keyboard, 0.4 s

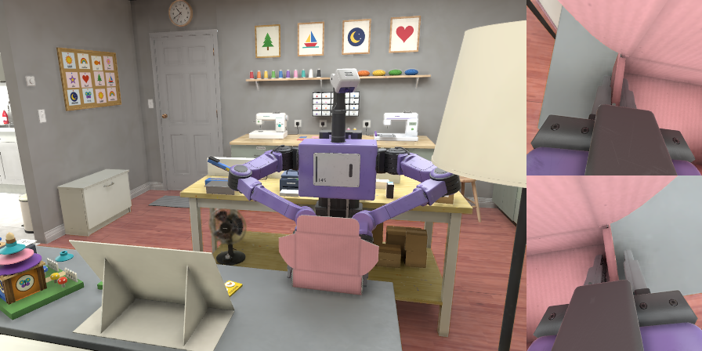R 93 662 1193, -24 78 -57, -96 -9 26, 30. L 306 658 1130, -17 76 -63, -96 0 27, 13. Base. Camera 1465, -1 25 97, 100 2 0

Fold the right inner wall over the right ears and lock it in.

R> a1 r2 s1 k1 j2 x1 L> x13
